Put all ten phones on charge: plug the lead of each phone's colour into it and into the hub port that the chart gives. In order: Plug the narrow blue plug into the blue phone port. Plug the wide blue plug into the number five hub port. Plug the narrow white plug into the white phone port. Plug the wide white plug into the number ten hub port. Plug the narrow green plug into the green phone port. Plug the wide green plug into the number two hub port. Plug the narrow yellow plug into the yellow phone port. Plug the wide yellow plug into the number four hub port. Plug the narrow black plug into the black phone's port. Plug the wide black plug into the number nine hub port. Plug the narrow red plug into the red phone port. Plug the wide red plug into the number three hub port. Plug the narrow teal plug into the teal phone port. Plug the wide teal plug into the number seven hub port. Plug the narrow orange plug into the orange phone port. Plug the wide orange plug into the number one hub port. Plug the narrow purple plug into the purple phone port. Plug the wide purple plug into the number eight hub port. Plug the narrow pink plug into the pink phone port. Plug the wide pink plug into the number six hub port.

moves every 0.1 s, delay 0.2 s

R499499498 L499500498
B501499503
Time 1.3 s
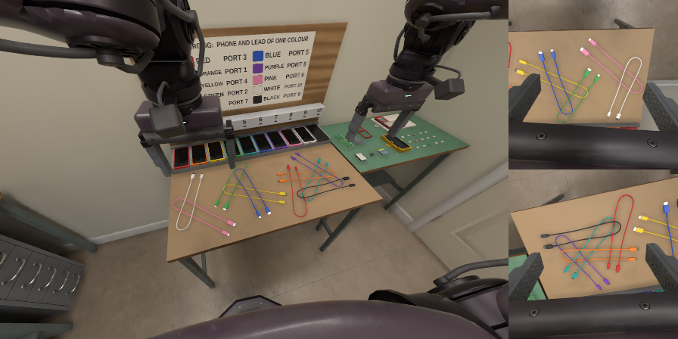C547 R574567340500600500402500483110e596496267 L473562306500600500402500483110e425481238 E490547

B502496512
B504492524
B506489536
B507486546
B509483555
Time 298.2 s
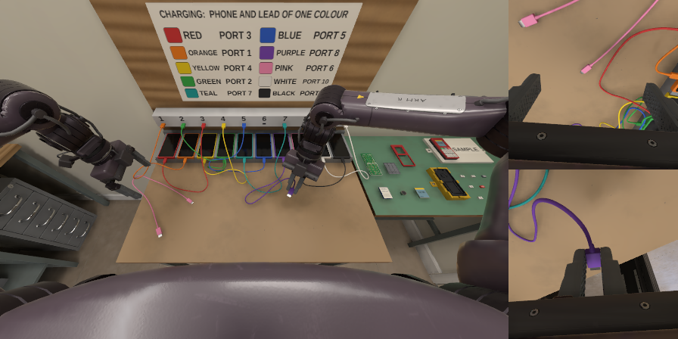C555 R530628318478592468581499442015e601540295 L410619320525597503487500599110e369548249 E500555

R498494528500538501500
R501496529500538501500
R504498530500538500500
R507499531501538500500
R511499531501539500500
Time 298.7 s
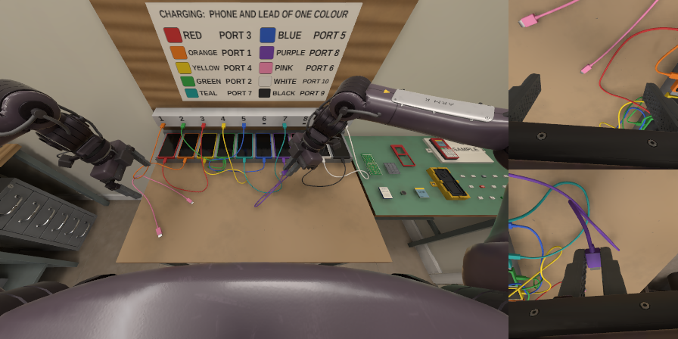C555 R527623334461592491521500402015e608545290 L410619320525597503487500599110e369548249 E500555

R514499530500539500500
R517500529500538500500
R521500527500538500500e500502500
R523499525501538500500e499500501
R525499523501538500500e497500503
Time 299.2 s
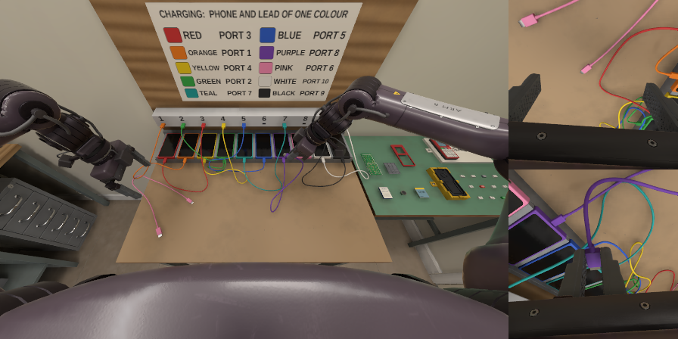C555 R533623351466592520449500414015e610549287 L410618320525597503487500599110e369548249 E500555

R528499520500538500500
R529499520500538500500
R527501526500535500500
R523503533500530499500
R514504539500518499500
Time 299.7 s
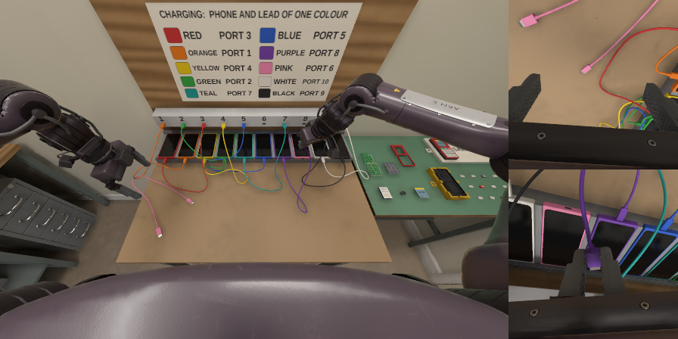C555 R547623365488592538404500471015e609549288 L410619320525597503487500599110e369548249 E500555

R505503540e473500522
R500501534e475498519
R500500524e480500514
R500499512e488501508
Re495500503 Le501498503
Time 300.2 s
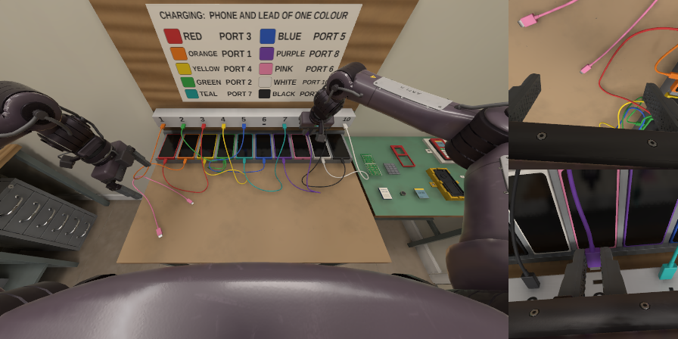C555 R554626385500592539400500500015e597550298 L410619320525597503487500599110e369548248 E500555

hold
hold
hold
hold
R500499503
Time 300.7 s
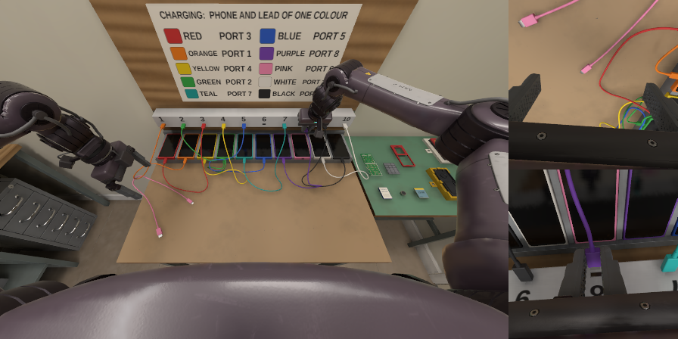C555 R553626389500592539400500499015e595550300 L410619320525597503487500599110e369548248 E500555

R500499506500500501500
R500499506
R501499505
R501499504
R501500505
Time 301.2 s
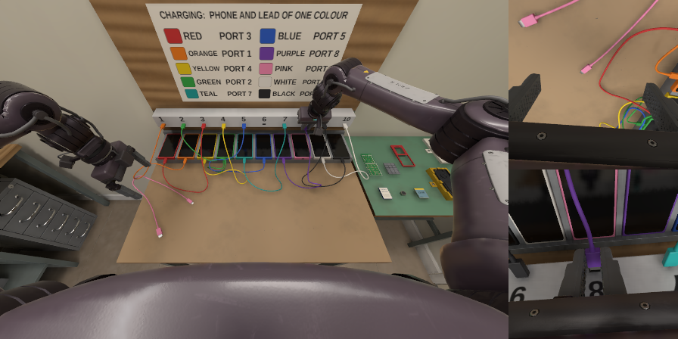C555 R553625391499592539400500499015e593550301 L410619320525597503487500599110e369548248 E500555

R501500506
R501500508
R501500509
R501500511
hold
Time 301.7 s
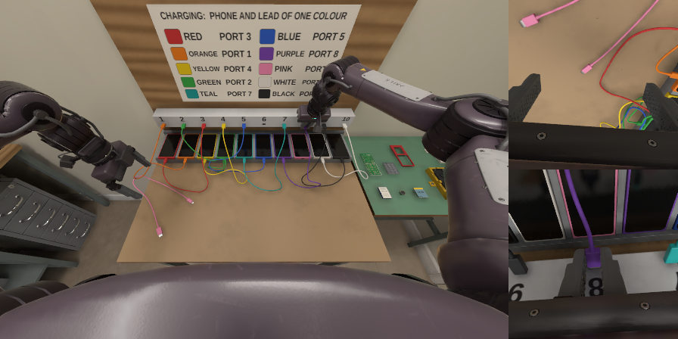C555 R553625394499593538400500499015e590550304 L410619321525597503487500599110e369548250 E500555

hold
hold
R501500504 L500511501500507499483
R501500501502500500512 L498524502500516497460
L495535502500523495460
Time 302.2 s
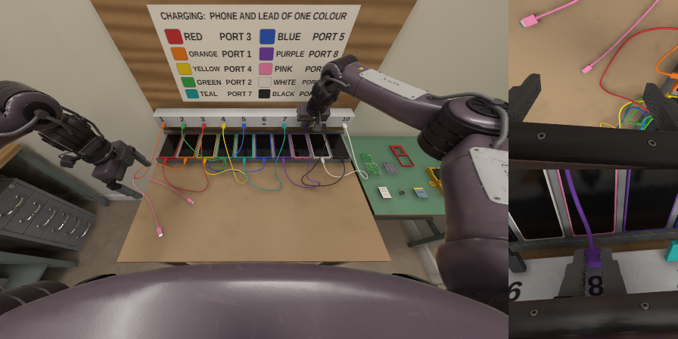C555 R553626395500593538400500499015e588550305 L410620321525597503489500599110e369548250 E500555

L493541501499528494460
L491542498499529494460
L490539497499527494460
R501499498501500500500 L491529496499521496460
R501498497 L494519496499515498461
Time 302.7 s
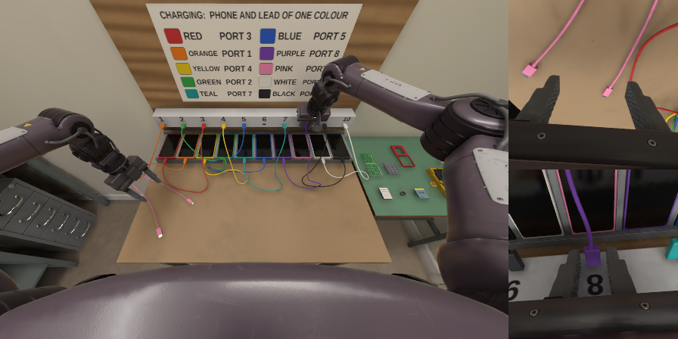C555 R553626394500592539400500499027e589550303 L406641321533593487536500593069e372549259 E500555

L497509497500508499500
R501497497
R501489493
R501480487
R501477473500499500500
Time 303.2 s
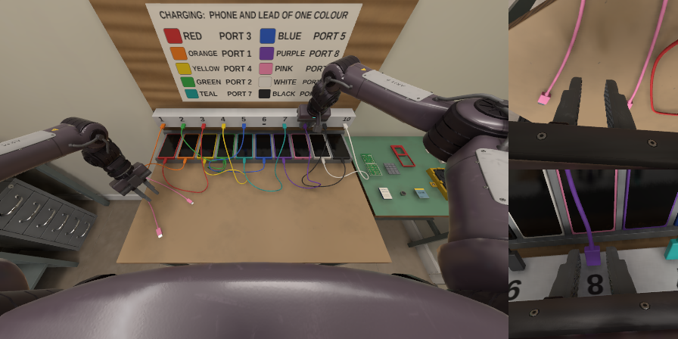C555 R553625393500592539400500499027e590550302 L403649320533592479554500584024e375551267 E500555

R503480459499496500515e526491483
R510487449498485500500e537492471
R516495444497473500532
R521501445496467499500
R525504447496464499532
